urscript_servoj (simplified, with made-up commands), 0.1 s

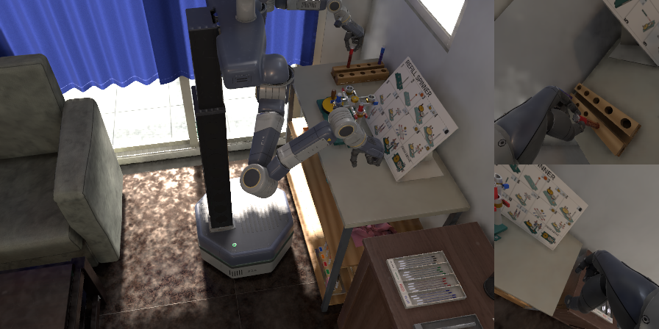R joints 107 64 -61 118 76 -89 1, 343 -421 1042, 0 0 -100, 100 0 0, 33, tips 15 14 124, 15 79 125, 7 44 74, -10 40 66, -22 40 60. L joints 64 78 -87 78 82 -53 -8, 582 337 944, 0 1 -100, -94 35 0, 3, tips 15 -33 124, 16 -59 125, 7 -43 70, -10 -40 62, -21 -40 56. Torso joints 591. Base. Camera -170 -1250 2069, 10 65 -75, 99 -17 -2
right: servoj([1.8624, 1.1124, -1.0734, 2.0653, 1.3348, -1.5502, 0.0100])
right: rq_move(168)
right: set_thumb([0.015, 0.014, 0.124])
right: set_index([0.015, 0.079, 0.125])
right: set_middle([0.007, 0.044, 0.074])
right: set_ring([-0.010, 0.040, 0.066])
right: set_little([-0.022, 0.040, 0.060])
left: servoj([1.1112, 1.3602, -1.5259, 1.3614, 1.4373, -0.9285, -0.1457])
left: rq_move(246)
left: set_thumb([0.015, -0.033, 0.124])
left: set_index([0.016, -0.059, 0.125])
left: set_middle([0.007, -0.043, 0.070])
left: set_ring([-0.010, -0.040, 0.062])
left: set_little([-0.021, -0.040, 0.056])
set_torso([0.591])
set_base([0.000, 0.000, 0.0000])

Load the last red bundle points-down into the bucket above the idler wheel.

right: servoj([1.8623, 1.1138, -1.0716, 2.0650, 1.3368, -1.5510, 0.0103])
right: set_ring([-0.010, 0.040, 0.065])
left: servoj([1.1128, 1.4262, -1.4929, 1.4032, 1.4691, -0.9796, -0.0987])
left: rq_move(255)
left: set_thumb([0.016, -0.044, 0.121])
left: set_index([0.018, -0.049, 0.122])
left: set_middle([0.007, -0.043, 0.067])
left: set_ring([-0.010, -0.040, 0.059])
left: set_little([-0.020, -0.040, 0.055])
set_torso([0.590])
set_base([0.000, 0.000, -0.0001])
